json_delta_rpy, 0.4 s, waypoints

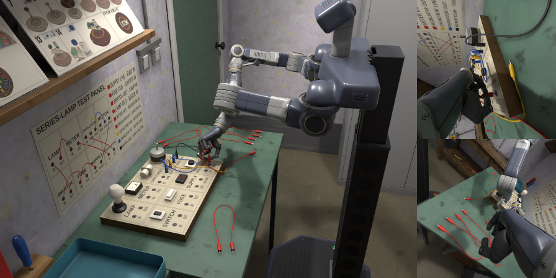R 466 -259 159, 0 0 -100, -8 100 0, 10, tips 17 30 106, 18 65 108, 6 44 74, -10 40 66, -21 39 60. L 490 121 58, -29 67 -69, -92 -39 0, 0, tips 18 -36 106, 19 -57 108, 7 -45 63, -10 -43 56, -22 -41 51. Base. Camera 79 1294 874, 29 -82 -50, -95 -30 -5

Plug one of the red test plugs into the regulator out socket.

{"right": {"position": {"x": 0.3, "y": -0.2, "z": -0.3}, "thumb": {"thumb_x": 0.1, "thumb_y": -0.1, "thumb_z": 0.0}, "index": {"index_x": 0.0, "index_y": 0.1, "index_z": 0.0}, "middle": {"middle_x": -0.1, "middle_y": 0.7, "middle_z": 0.2}, "ring": {"ring_x": -0.8, "ring_y": 0.0, "ring_z": 0.2}, "little": {"little_x": 0.4, "little_y": 0.2, "little_z": -0.7}}, "left": {"position": {"x": -1.2, "y": -1.9, "z": -6.8}, "rotation": {"roll": 0.0, "pitch": 0.2, "yaw": -0.1}, "thumb": {"thumb_x": 2.9, "thumb_y": -20.6, "thumb_z": -13.1}, "index": {"index_x": 4.0, "index_y": 19.0, "index_z": -13.0}, "middle": {"middle_x": 0.0, "middle_y": 0.0, "middle_z": 1.0}, "ring": {"ring_x": 0.0, "ring_y": 0.0, "ring_z": 1.0}, "little": {"little_x": 0.7, "little_y": 0.9, "little_z": 0.8}}, "base": {"forward": 0.0, "left": -0.1, "turn_left": 0.0}}
